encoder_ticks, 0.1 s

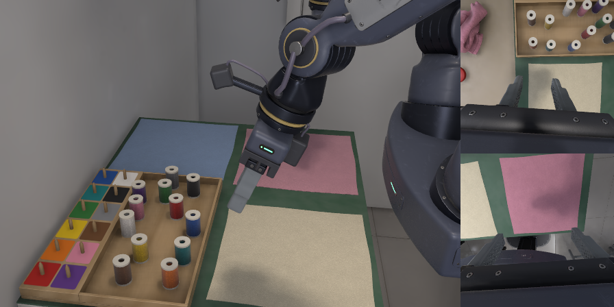R joints -25 8 -2 125 -22 57 37, 313 -137 220, 0 0 -100, 0 -100 0, 110. L joints 26 11 25 125 -47 30 26, 421 250 184, 36 -2 -93, -11 -99 -2, 46. Torso joints 541. Base. Camera 365 810 570, 11 -86 -50, -99 -13 1
1760,2143,2030,3471,1803,2694,2471,110,2344,2172,2336,3472,1510,2389,2349,46,541,0,0,2048

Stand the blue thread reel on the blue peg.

1810,2102,1996,3480,1791,2702,2389,110,2221,2223,2292,3468,1332,2365,2627,36,541,0,0,2048
